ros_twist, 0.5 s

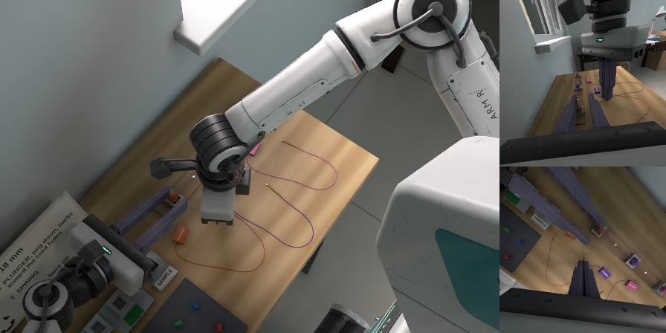R 444 -73 31, 0 0 -100, 58 -82 0, 2. L 514 -23 66, 3 -94 -34, -100 -3 0, 28. Base. Camera 220 162 907, 25 -35 -90, -78 -63 2

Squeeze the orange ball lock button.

right_twist: {linear: {x: 0.118, y: -0.039, z: 0.006}, angular: {x: 0.00, y: 0.00, z: 1.17}}
right_gripper: {position: 0.000}
left_twist: {linear: {x: -0.001, y: -0.019, z: -0.047}, angular: {x: 0.00, y: 0.00, z: 0.01}}
left_gripper: {position: 0.028}
cmd_vel: {linear: {x: 0.000, y: 0.000}, angular: {z: 0.000}}
